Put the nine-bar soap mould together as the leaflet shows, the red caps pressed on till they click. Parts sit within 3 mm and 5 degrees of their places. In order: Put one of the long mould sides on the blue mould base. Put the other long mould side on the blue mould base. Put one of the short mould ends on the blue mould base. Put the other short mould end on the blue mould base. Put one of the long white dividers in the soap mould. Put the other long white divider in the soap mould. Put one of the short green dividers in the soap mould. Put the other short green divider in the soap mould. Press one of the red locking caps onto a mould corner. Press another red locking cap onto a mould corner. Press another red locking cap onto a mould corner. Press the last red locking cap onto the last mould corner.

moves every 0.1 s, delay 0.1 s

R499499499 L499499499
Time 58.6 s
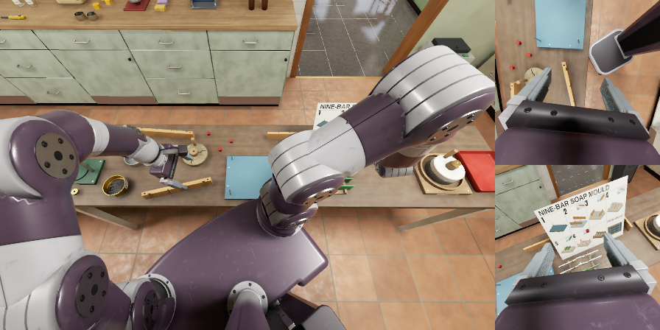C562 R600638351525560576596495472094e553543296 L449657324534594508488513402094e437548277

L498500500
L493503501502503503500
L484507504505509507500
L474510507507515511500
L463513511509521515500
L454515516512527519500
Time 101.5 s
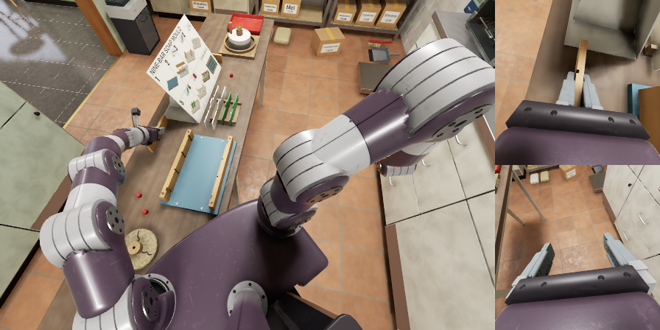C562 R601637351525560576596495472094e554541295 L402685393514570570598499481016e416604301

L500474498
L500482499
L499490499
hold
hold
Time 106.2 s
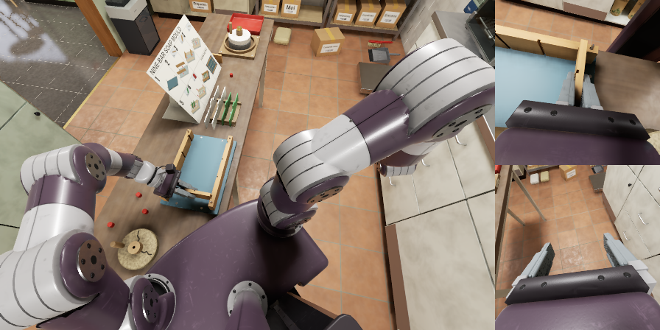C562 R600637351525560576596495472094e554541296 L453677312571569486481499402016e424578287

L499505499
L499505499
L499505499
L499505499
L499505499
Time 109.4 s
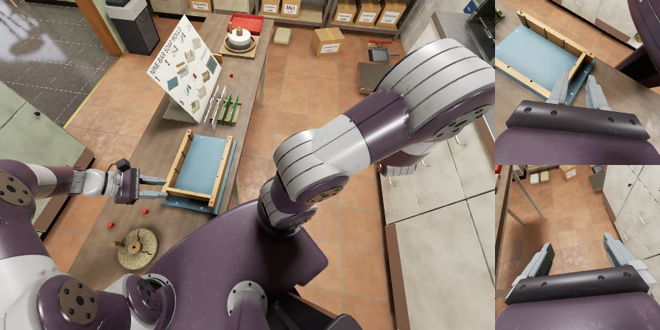C562 R601636351525560576596495473094e554541296 L433651308571567520527500404034e419557264

L453470488501472498500
L451469488501472498505
Re499500500 L449468487501471498500e501480475
L450468487501471498500
L452470487501471499500
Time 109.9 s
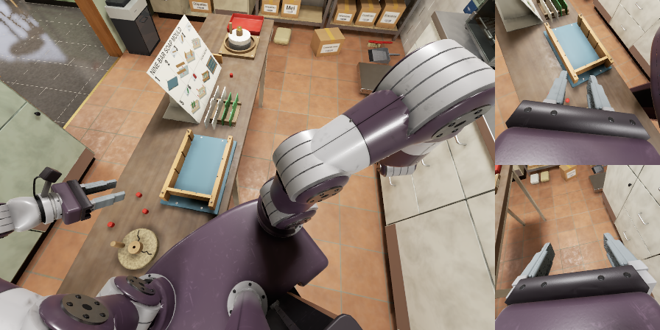C562 R600637352525560576596495473094e554542296 L408634301552564556573500432039e419547247

L453472488502471499500
L454472488502471499500
L453471487502471500500
L451470486502471500500
L450470485502470500500
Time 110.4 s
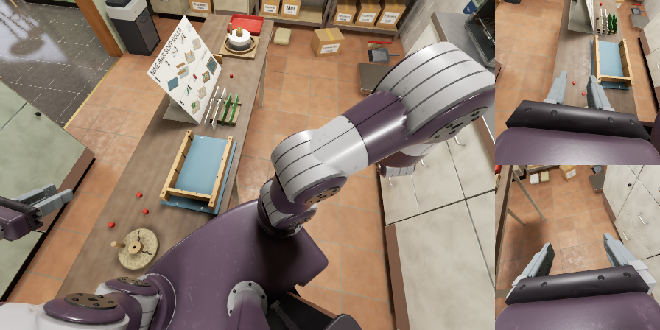C562 R600637352525560576596495472094e554542296 L385621295521561576596500473039e426541238

L451470485502470500500
L451470484502471501500
L451470483502471501500
L459475486502475501500
L470482489501482501500
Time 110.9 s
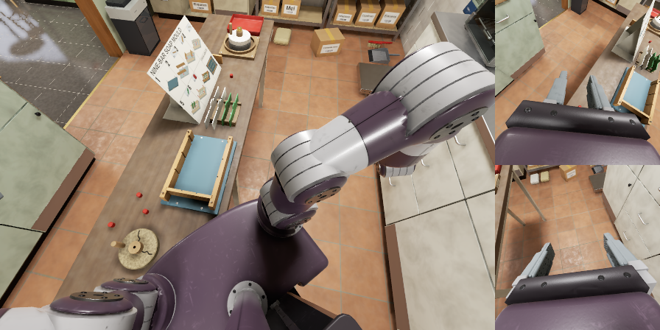C562 R600637352525560576596495472094e554542296 L356603286474558577595500532039e432537235

L481489493501489501500
L490495497
L496498499500498501500
hold
hold
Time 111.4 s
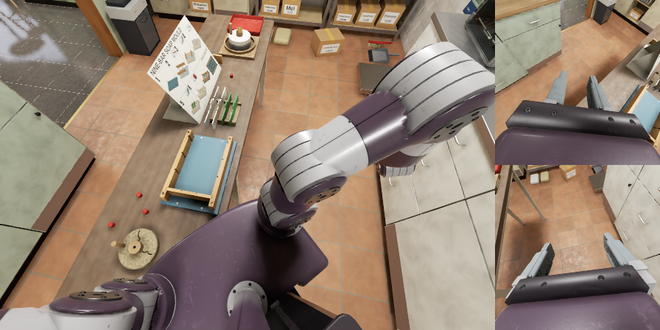C562 R600637351525560576596495472094e554542296 L348598283460557572588500548039e433537235

hold
hold
hold
L500500501
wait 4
R497501501498497498500
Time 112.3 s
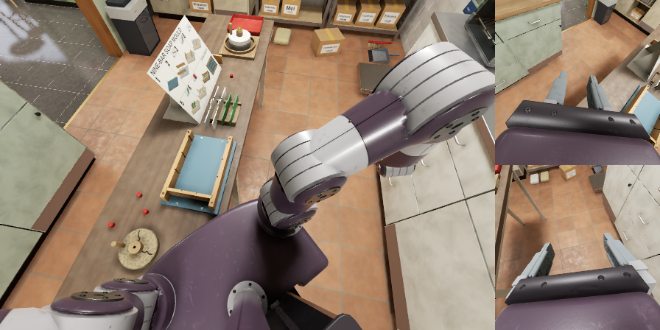C562 R600637351525560576596495472094e554542296 L348598283460557572587500548039e433537235

R494504503495492496500
R491508504493486493500 L499500500
R488511505490479489500
R485514505487474486500
R484517503485468483500
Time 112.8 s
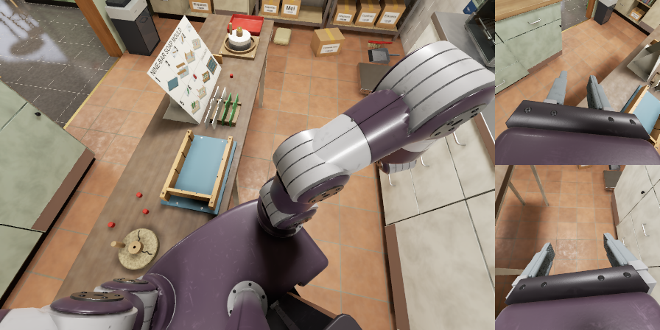C562 R596641353515567573598479499094e555543298 L348598283460557572587500548039e433537235

R485519501483462480500
R488520500483457476500
R491521498483452473500e509503515 Le500501500
R497521497482446470500
R505520498482441468500
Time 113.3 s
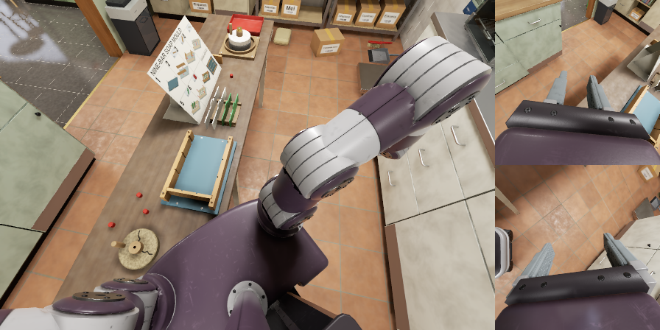C562 R590653353497585553550455574094e558545304 L347599283460557572588500548039e433537235

R513517501482437466500
R519513507484434465500
R525508516485431464500
R529503526485429462500
R528498537486428462500
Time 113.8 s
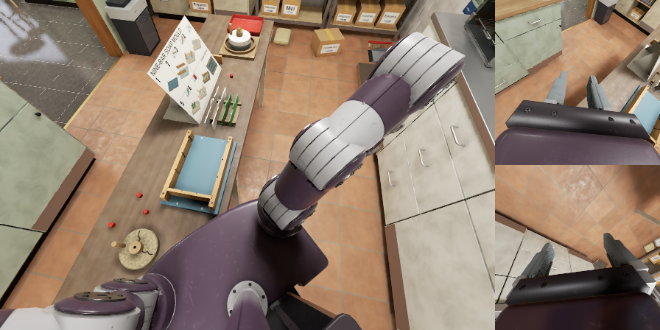C562 R598660356508596528432484572094e561550315 L348599283460557572588500548039e433537235

R524494549487426461500
R516490558488427462500
R506487565489427461500
R495486568490430462500
R484486569491432463500
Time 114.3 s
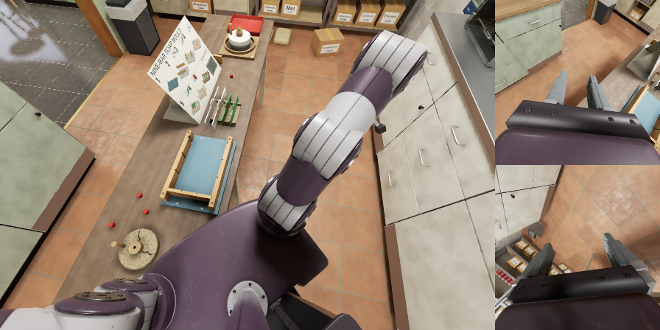C562 R609657388534585540443553437094e559556327 L348599283460557572587500548039e433537234

R473487567493434464500
R464490561495439467500
R459492554496444469500
R456494544497449472500
R455496536498453474500
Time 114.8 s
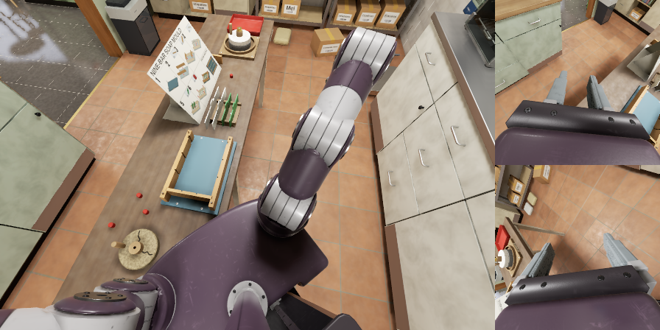C562 R591652422521572566566539436094e555561340 L348599283460557572587500548039e433537234

R459498528499459478500
R463500520500465481500
R469501514500472485500
R475501509500478489500
R483501505501485493500
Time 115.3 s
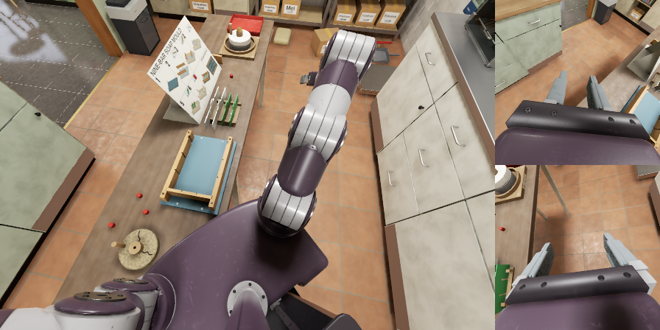C562 R571653434500570572600505494094e551565346 L348599283460557572587500548039e434537234

R491499502501492496500
hold
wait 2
R500499499
hold
R500498498
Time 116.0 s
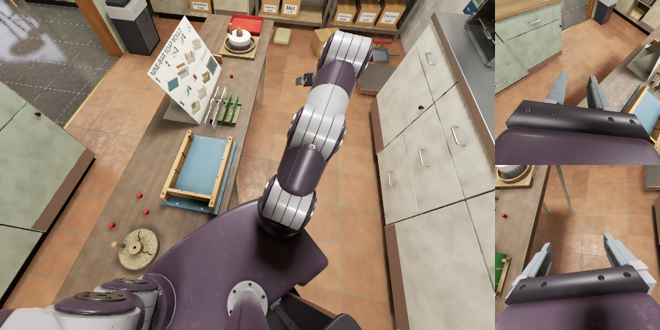C562 R568653435496570572600500505094e550566347 L348599283460557572587500548039e433537234

hold
hold
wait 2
B499497503
B497492507
B496487512
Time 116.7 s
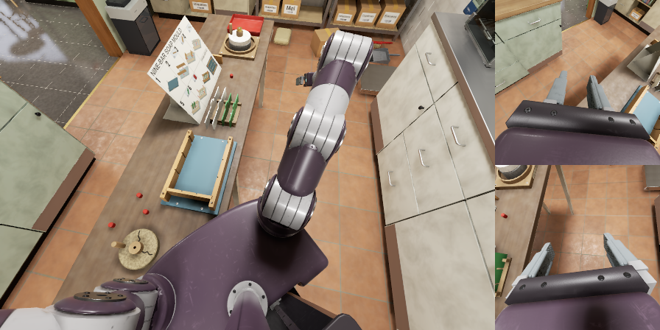C562 R568653435497569572600500505094e550565347 L348599283460557572587500548039e434537234

B494482517
B492476522
B491471526
B490467530
B488462534
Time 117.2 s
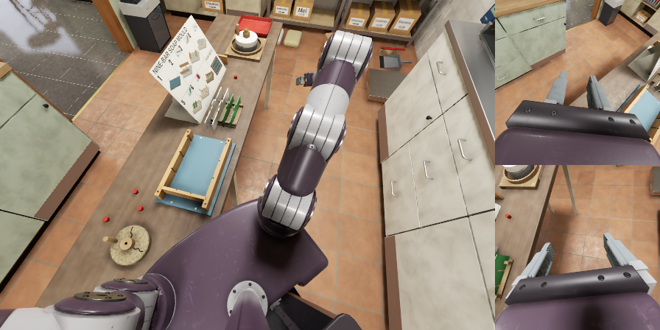C562 R568653435497569572600500505094e550565347 L348599283460557572587500548039e434537235

B487457539
B486453543
B485449546
B484445549
B483442553
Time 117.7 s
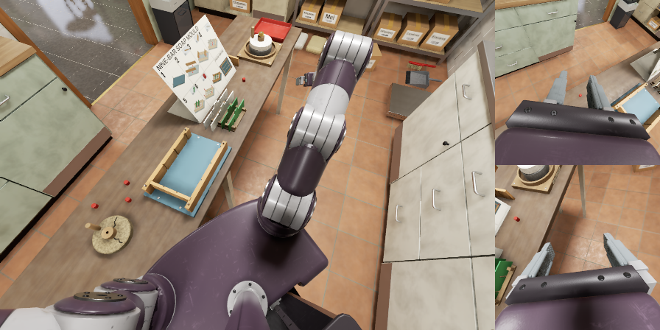C562 R568653435497569572600500505094e550565347 L348599283460557572588500548039e434537235

B483440556
B483437557
B481433560
B481433561
B481430564
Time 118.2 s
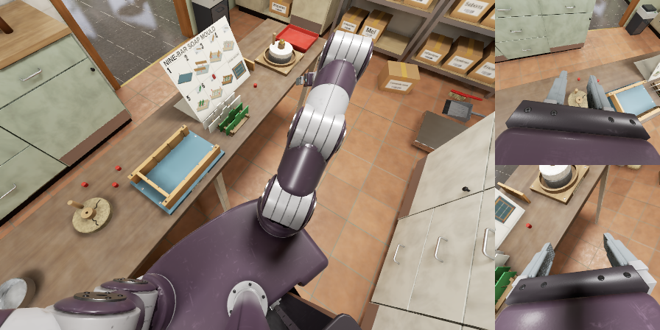C562 R568653435497569572600500505094e550565347 L348599283460557572588500548039e434537234

B481430563
B480428564
B480429565
B480429564
B480429564
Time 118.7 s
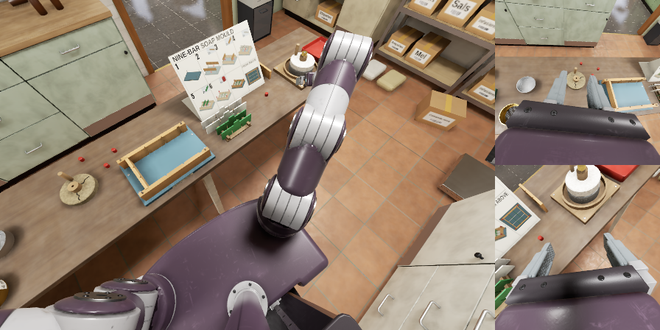C562 R568653435496569572600500505094e549565347 L347599283460557572588500548039e433537234

B481429564
B481431563
B481433561
B482435559
B483438556
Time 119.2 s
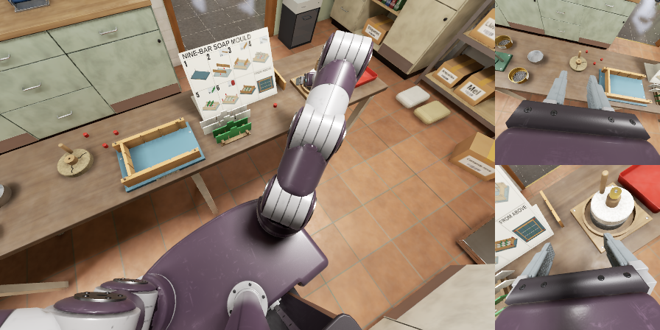C562 R568653435496570572600500505094e550565347 L347599283460557572588501548039e433537234

B483440554
B484445550
B484447549
B485451545
B486455541
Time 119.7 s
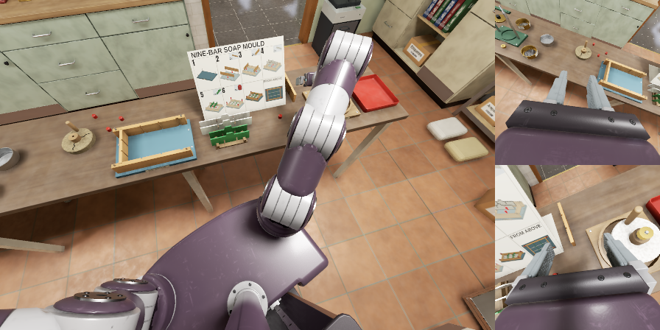C562 R567653435496569572600500505094e550565346 L347599283460557572587500548039e433537234

B488459537
B489464533
B491469528
B492474524
B493479519
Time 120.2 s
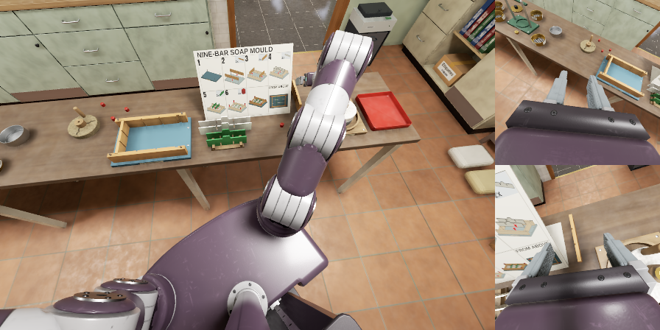C562 R567653435496570572600500505094e549565346 L347599283460557572587501548039e433537234

B494484515
B496489510
B498495505
hold
hold
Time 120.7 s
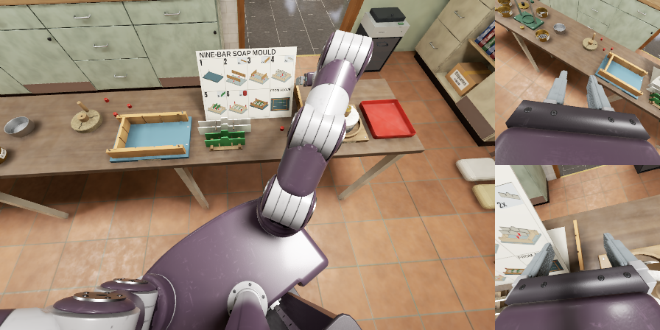C562 R567653435496570572600500505094e549565346 L347598283460557572587501548039e432537234

hold
hold
R501501499500500500468 L501499499
R500509499
R499519499500500500460
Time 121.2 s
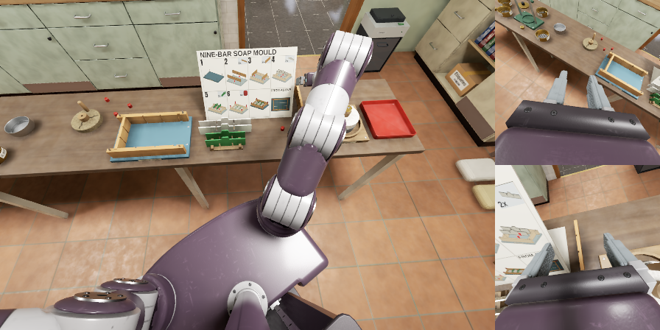C562 R568653435497570572600500505089e550566346 L348599283460557572587501548039e433537234

R500531499500500500470
R501539499
R501534499
R501523499
R500510498
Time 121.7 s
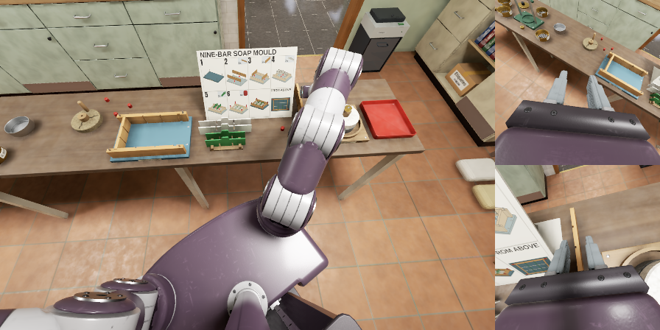C562 R568670435496570571600500505032e552577351 L347599283460557572587500548039e433537234

R499502498
hold
R500499499
hold
hold
hold
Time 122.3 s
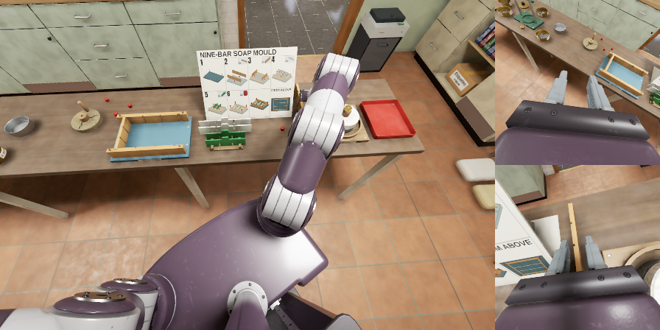C562 R568673435496570572600500505032e552580352 L347599283460557572587500548039e433537234

R497503505
R495508512500499501500
R495512513
R496513509
R497512505
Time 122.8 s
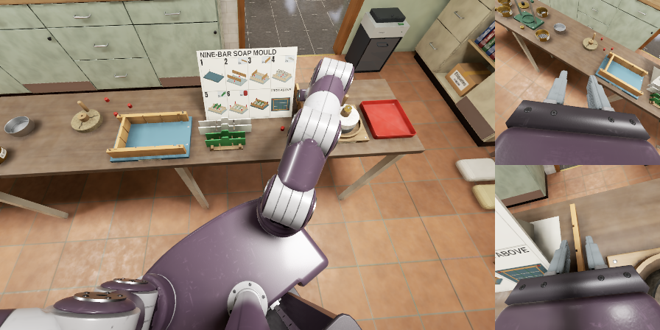C562 R566677439495570571600501506032e552585354 L347599283460557572587500548039e433537234

R499510502
R500510500500500500500
R500510499
R500511499
R500511499
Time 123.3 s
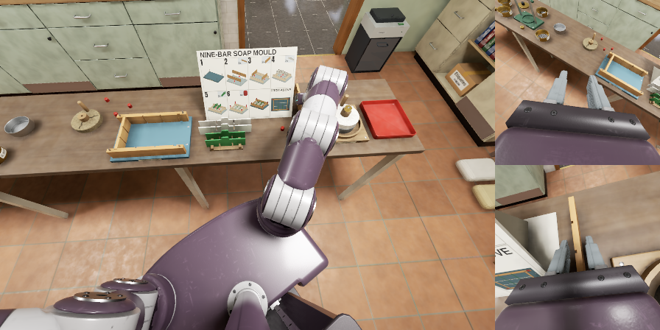C562 R566683441495570571600501506032e552591356 L347599283460557572587500548039e433537234

R500509499
R500508499
R500505499
hold
R500499499
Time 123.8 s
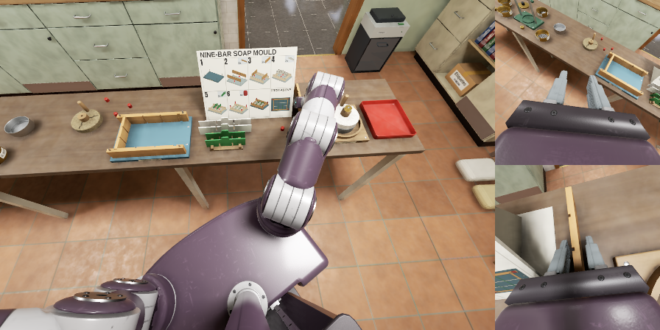C562 R566689441495570571600501506032e552596357 L347599283460557572587500548039e433537234

hold
R499499499500500500468
hold
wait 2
R500497499
R500491498
